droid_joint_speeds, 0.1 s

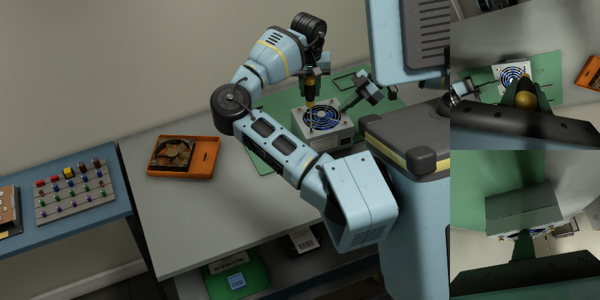R joints 85 25 -68 82 101 -54 -48, 554 22 113, 2 81 -59, -100 2 0, 0. L joints 126 34 -88 97 -77 98 -138, 497 155 269, 0 -1 -100, 37 93 -1, 31. Torso joints 440. Base. Camera -572 575 1235, 69 -10 -71, -26 -96 -13

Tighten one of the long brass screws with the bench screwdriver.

[0.00, 0.00, 0.00, -0.01, 0.00, 0.00, 0.00, 1.00, 0.07, 0.00, -0.08, 0.03, 0.00, -0.08, 2.13, 1.00, 0.000, 0.000, 0.000, 0.00]
